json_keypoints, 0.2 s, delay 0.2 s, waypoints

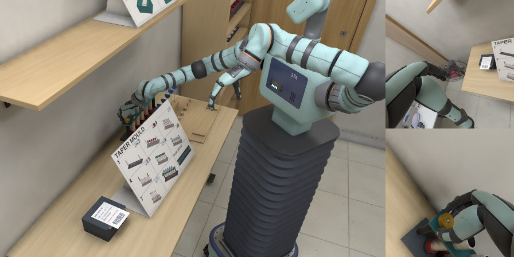R 531 -478 127, -1 -1 -100, 78 -63 0, 29, tips 12 19 104, 20 59 105, 4 61 105. L 438 113 552, 0 0 -100, -100 0 0, 81, tips 13 10 103, 18 -89 104, 3 -90 105. Base. Camera 949 742 1067, -43 -67 -61, -86 51 5
{"right": {"points": [532.4, -476.9, 246.6, 512.4, -462.4, 126.7, 550.4, -493.0, 126.6], "thumb": [12.3, 18.7, 104.2], "index": [20.3, 59.3, 105.0], "middle": [4.4, 60.8, 105.0]}, "left": {"points": [438.0, 112.5, 671.9, 387.5, 112.9, 552.0, 488.1, 113.0, 551.8], "thumb": [12.7, 10.3, 103.3], "index": [17.8, -89.0, 104.3], "middle": [3.4, -89.5, 105.2]}, "base": [0.0, 0.0, 0.000]}

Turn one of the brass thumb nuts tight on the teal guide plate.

{"right": {"points": [532.4, -478.1, 246.2, 510.6, -480.0, 126.1, 554.4, -476.1, 126.2], "thumb": [12.3, 22.2, 104.2], "index": [20.3, 56.4, 104.9], "middle": [5.4, 57.7, 105.0]}, "left": {"points": [438.8, 113.1, 671.6, 388.4, 113.1, 551.6, 489.0, 113.2, 551.5]}, "base": [-0.2, -0.2, 0.000]}
